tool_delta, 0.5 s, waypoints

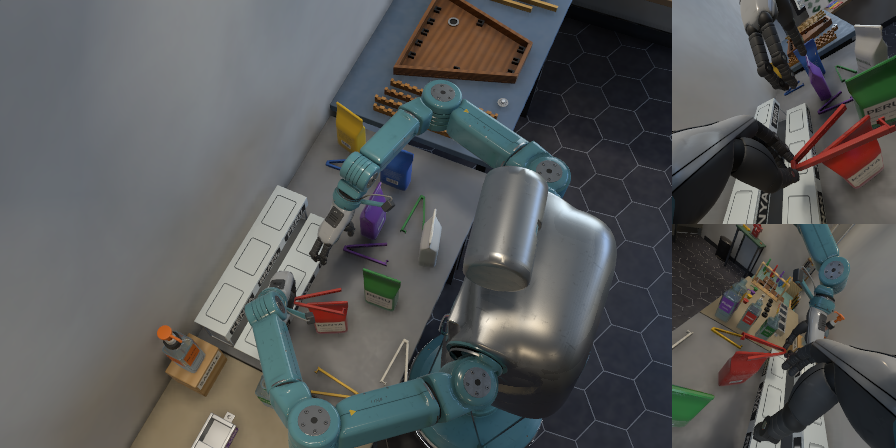R -86 1377 640, 0 100 0, -70 0 -71, 82, tips 15 -2 125, 21 95 125, 4 96 125. L -200 1438 530, 5 100 -3, 3 -4 -100, 5, tips 15 -35 125, 21 -60 126, 4 -50 123. Base. Camera 1641, -6 89 45, 100 6 0

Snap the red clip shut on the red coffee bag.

R568547520501501431501t500500500i500500500m500500500 L499501502500500500495t503486496i499515495m500500500 B500500500
